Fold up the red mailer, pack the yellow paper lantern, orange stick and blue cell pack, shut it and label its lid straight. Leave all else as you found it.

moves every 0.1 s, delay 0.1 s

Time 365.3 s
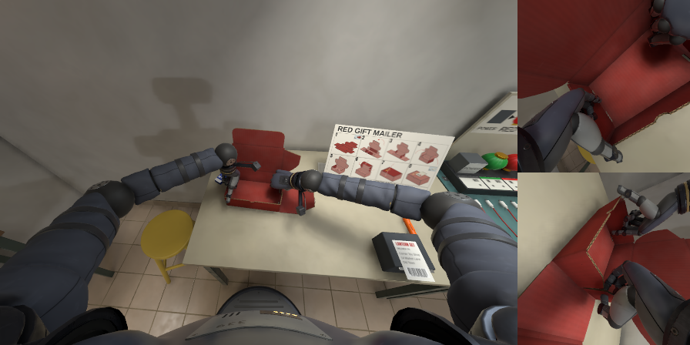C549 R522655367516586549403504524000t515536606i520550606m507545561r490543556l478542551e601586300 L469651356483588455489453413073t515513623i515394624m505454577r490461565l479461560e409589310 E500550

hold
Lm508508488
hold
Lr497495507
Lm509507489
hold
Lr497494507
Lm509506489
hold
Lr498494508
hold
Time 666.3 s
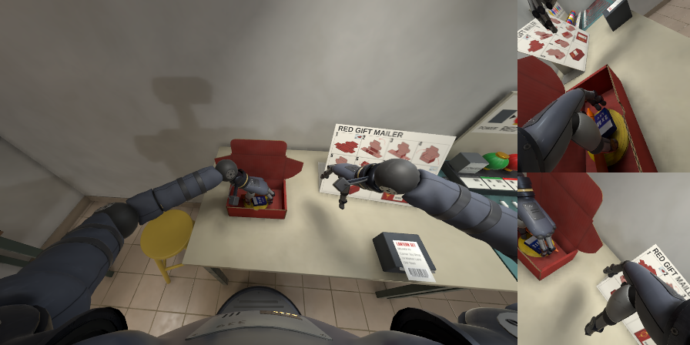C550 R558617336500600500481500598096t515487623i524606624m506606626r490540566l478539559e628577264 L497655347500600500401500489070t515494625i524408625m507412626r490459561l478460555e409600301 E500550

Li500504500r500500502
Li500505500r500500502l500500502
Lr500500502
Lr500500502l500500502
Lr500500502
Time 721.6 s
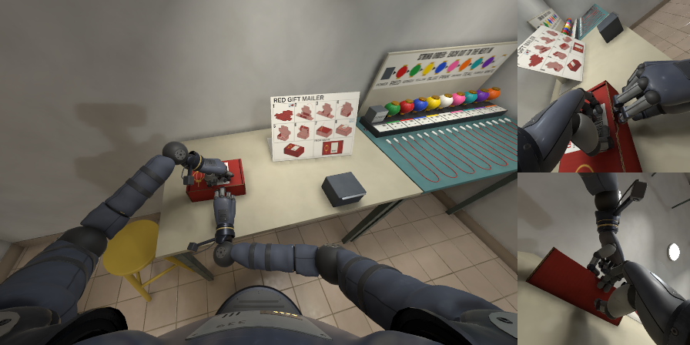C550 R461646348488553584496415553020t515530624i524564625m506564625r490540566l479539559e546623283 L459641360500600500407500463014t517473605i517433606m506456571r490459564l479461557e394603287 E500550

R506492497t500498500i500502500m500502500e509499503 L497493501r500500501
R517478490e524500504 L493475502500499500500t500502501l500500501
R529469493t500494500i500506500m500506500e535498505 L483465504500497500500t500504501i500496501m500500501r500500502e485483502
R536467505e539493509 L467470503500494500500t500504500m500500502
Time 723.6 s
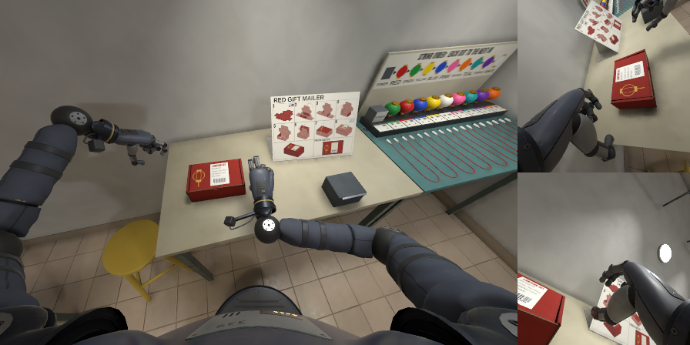C550 R493617356488553584496415553050t515514624i524579625m506579625r490540566l479539560e580613290 L403611365500600500423500436036t515488612i515418613m506456575r490459566l479460559e373583277 E500550

hold
hold
hold
hold
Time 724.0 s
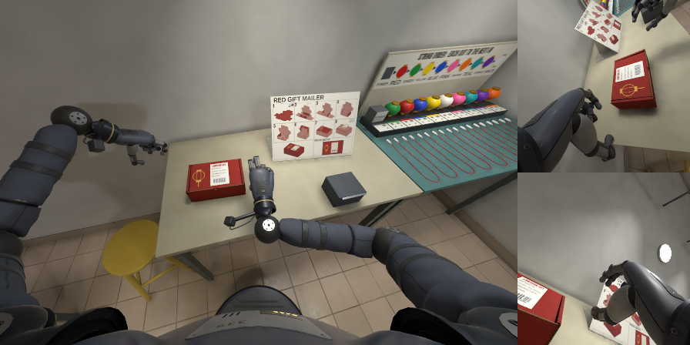C550 R493617356488553584496415553050t515514624i524579625m506579625r490540566l479539560e580613290 L403611365500600500423500436036t515488612i515418613m506456575r490459566l479460559e373583277 E500550

hold
hold
hold
hold
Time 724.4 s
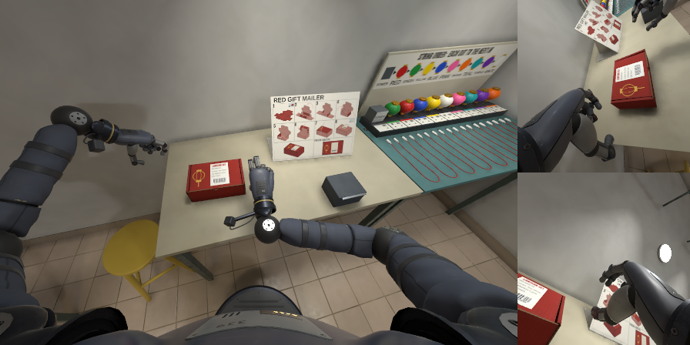C550 R493617356488553584496415553050t515514624i524579625m506579625r490540566l479539560e580613290 L403611365500600500423500436036t515488612i515418613m506456575r490459566l479460559e373583277 E500550

done
